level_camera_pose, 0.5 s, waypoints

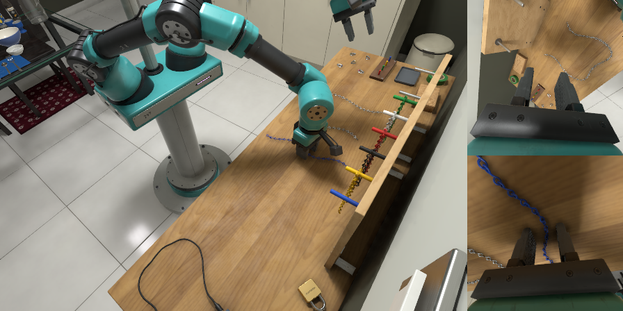R 171 659 538, 0 100 0, -74 0 -67, 35. L 302 374 697, 39 86 -32, -83 48 28, 36. Camera 1472, -7 78 63, 100 9 0
R543665385500600500426500433035 L575594424539586468417548528036

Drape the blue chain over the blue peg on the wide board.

R543665385500600500426500433000 L575594424538586468417548528036
